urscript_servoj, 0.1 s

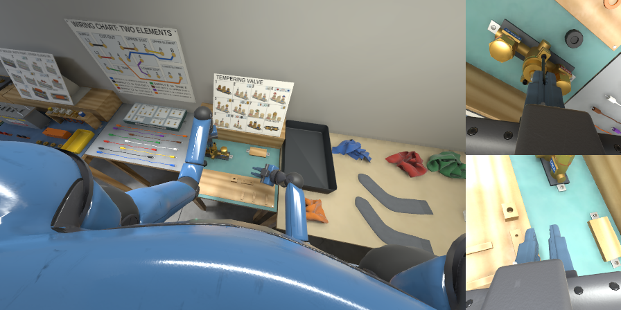R joints -5 -11 108 44 -70 -89, 443 -40 130, 36 69 -63, 93 -17 34, 18. L joints 2 20 91 0 -111 -157, 546 228 164, 0 0 -100, -42 91 0, 4. Torso joints 758. Base. Head 11 60. Camera 96 13 882, 49 9 -87, 19 -98 0
servoj([-0.0813, -0.2000, 1.8789, 0.7703, -1.2230, -1.5612]) # right
rq_move(207) # right
servoj([0.0268, 0.3415, 1.5961, 0.0004, -1.9363, -2.7371]) # left
rq_move(244) # left
set_torso([0.758])
set_base([0.000, 0.000, 0.0000])
set_head([0.1883, 1.0503])

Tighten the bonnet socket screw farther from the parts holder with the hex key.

servoj([0.0226, 0.3496, 1.6116, 0.0000, -1.9601, -2.3318]) # left
rq_move(254) # left
set_head([0.1865, 1.0500])
